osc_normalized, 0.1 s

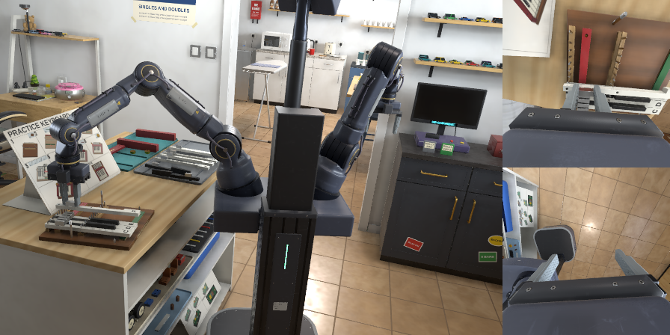R 286 -425 1108, 0 0 -100, 0 -100 0, 110. L -131 673 936, 1 0 -100, -13 -99 0, 27. Base. Camera -1364 231 1544, 93 -8 -35, -6 -100 8

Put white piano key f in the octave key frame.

[0.000, 0.000, 0.000, 0.000, 0.000, 0.000, -1.00, 0.000, 0.000, 0.000, 0.000, 0.000, 0.000, 1.00, 0.000, 0.000, 0.000]
